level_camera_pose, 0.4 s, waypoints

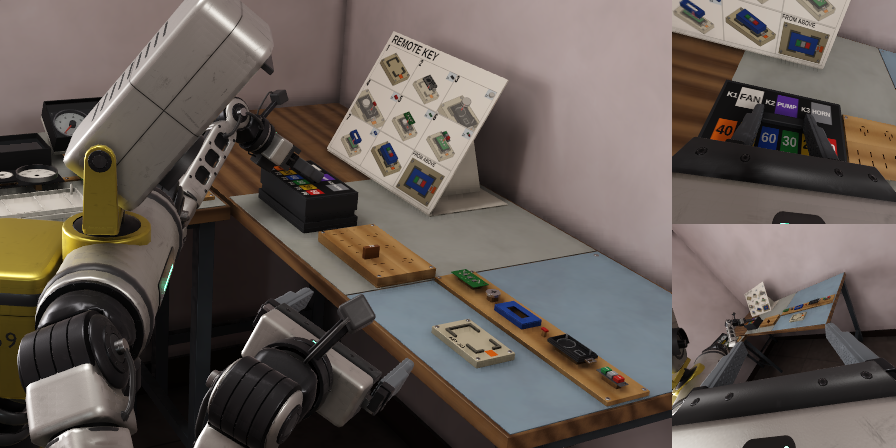R 50 504 962, 39 15 91, 83 36 -42, 110. L -2 707 2013, 72 58 39, 48 0 -88, 55. Base. Camera 792, 3 37 93, 100 -7 0
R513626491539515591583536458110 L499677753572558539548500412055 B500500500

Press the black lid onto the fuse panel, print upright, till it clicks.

L499683753571559538548500412045
